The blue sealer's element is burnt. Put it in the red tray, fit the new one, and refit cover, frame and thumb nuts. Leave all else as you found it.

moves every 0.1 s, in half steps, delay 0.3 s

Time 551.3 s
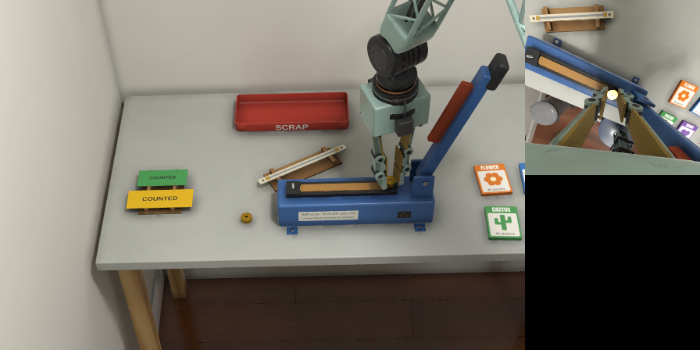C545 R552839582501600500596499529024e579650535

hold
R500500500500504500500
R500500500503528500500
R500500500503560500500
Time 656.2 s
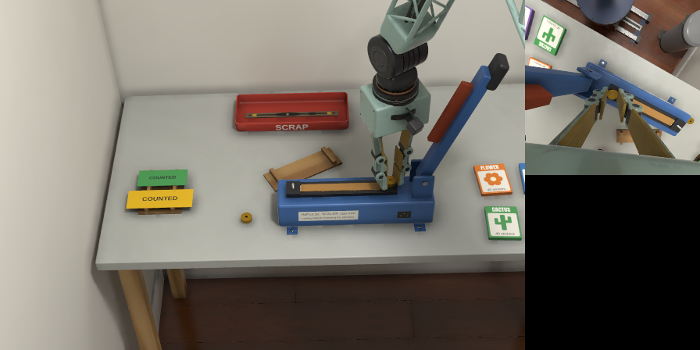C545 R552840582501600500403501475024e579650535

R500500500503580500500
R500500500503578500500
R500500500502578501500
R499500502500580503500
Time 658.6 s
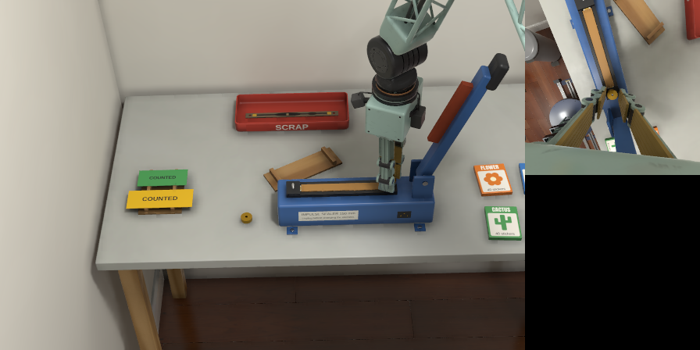C545 R552840582501600500535499594033e579650535

R502500501498422499500
R500500500498420499500
R500500500497420500500
R500500500497422500500
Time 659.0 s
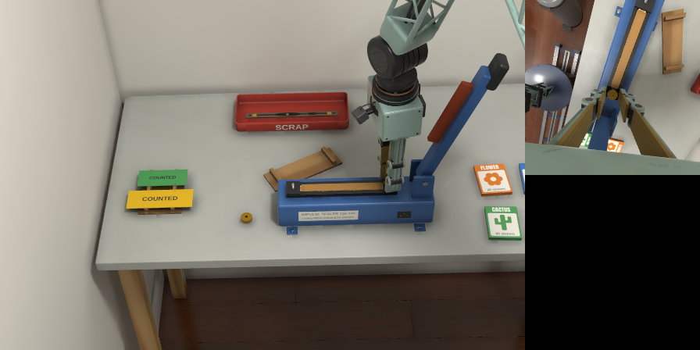C545 R552840582501600501475500597033e579650535

R500500500500422500500
R500500500500420500500
R500500500500420500500
R500500500497422500500
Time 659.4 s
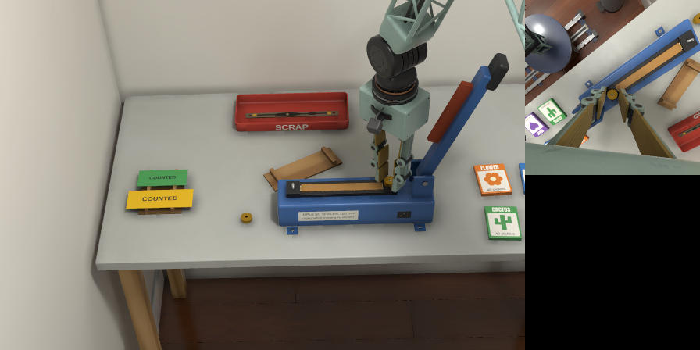C545 R552840582502600500424501565033e579650535

R500498500497422500500
R499500502500422500500
R500502500500420500500
R501500498498420499500
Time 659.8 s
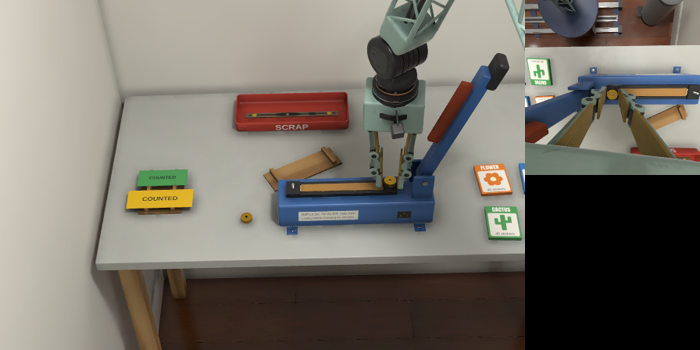C545 R552840581501600500400501509033e579650535

R500500500498422499500
R500500500500422500500
R500500500500420500500
R500500500497420500500
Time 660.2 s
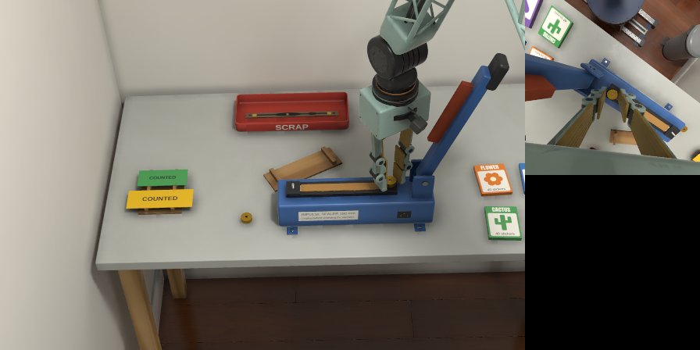C545 R552840582502600500414501450033e579650535

R500500500497422500500
R500500500500422500500
R500500500500420500500
R500500500498420499500
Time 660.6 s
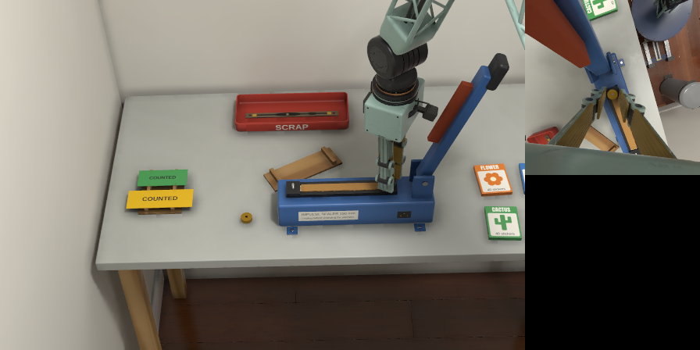C545 R552840582501600500458501409033e579650535

R500500500498422499500
R500500500500422500500
R500500500499422502500
R500500500497420500500
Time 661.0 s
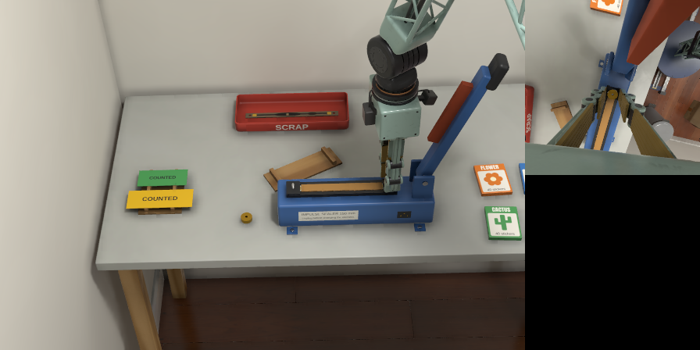C545 R552840582502600500518500402033e579650535

R500500500498420499500
R500500500500422500500
R500500500500422500500
R500500500500420500500
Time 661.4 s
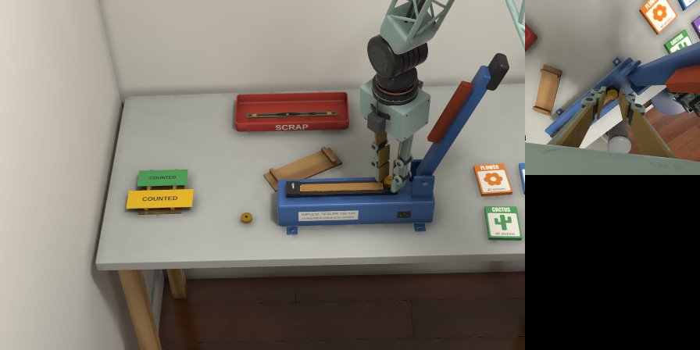C545 R552840582501600500571499430033e579650535

R500500500497420500500
R500500500497422500500
R500500500500436500500
R500500500500468500500
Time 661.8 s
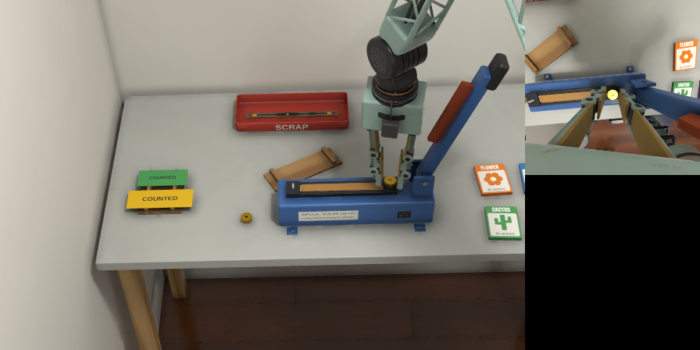C545 R552840582502600501597499476033e579650535

hold
hold
R500500500500502500489
hold
